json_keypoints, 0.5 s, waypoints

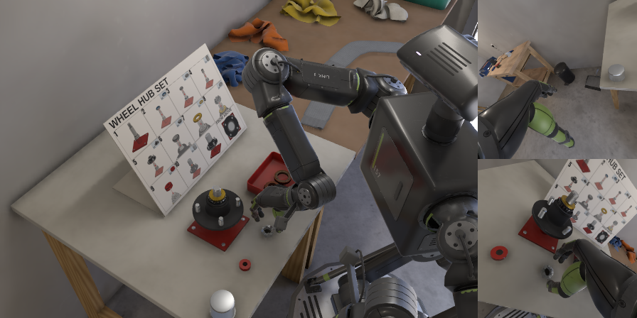R 353 -49 44, 0 -1 -100, 65 -76 1, 46, tips 15 17 124, 24 77 125, 6 77 125, -10 41 66, -21 39 59. L 400 362 224, 0 0 -100, -100 0 0, 96, tips 15 12 123, 21 -106 124, 4 -106 125, -13 -107 122, -28 -104 102. Base. Camera 539 612 989, -11 -68 -72, -99 16 0
{"right": {"points": [352.7, -47.6, 163.5, 331.4, -24.4, 43.2, 374.3, -74.3, 43.9], "thumb": [14.7, 16.6, 124.0], "index": [23.8, 77.4, 125.3], "middle": [6.3, 77.3, 125.2], "ring": [-9.8, 40.6, 66.4], "little": [-21.4, 39.2, 59.4]}, "left": {"points": [400.7, 361.8, 343.9, 342.4, 361.5, 224.0, 458.4, 361.6, 223.7], "thumb": [15.0, 12.0, 123.1], "index": [21.1, -105.6, 124.2], "middle": [4.0, -106.2, 125.3], "ring": [-12.6, -106.9, 121.5], "little": [-28.2, -104.4, 102.2]}, "base": [0.0, 0.0, 0.000]}

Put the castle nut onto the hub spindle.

{"right": {"points": [353.6, -46.1, 136.0, 337.3, -19.5, 15.6, 369.5, -77.0, 16.5], "thumb": [14.8, 16.4, 124.0], "index": [23.9, 77.3, 125.0], "middle": [6.2, 77.5, 125.2], "ring": [-9.8, 40.6, 66.6], "little": [-20.9, 39.5, 58.6]}, "left": {"points": [400.3, 361.9, 343.9, 342.0, 361.7, 224.0, 458.0, 361.8, 223.8]}, "base": [0.0, 0.2, 0.000]}
